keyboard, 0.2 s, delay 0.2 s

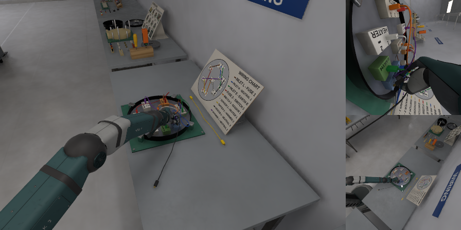R 17 695 773, 63 74 24, -24 -10 97, 0, tips 9 42 122, 27 55 125, 7 45 63. Base. Camera 766, 0 65 76, 100 0 0

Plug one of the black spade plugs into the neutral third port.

> thumb -2 -9 4 index -2 9 4
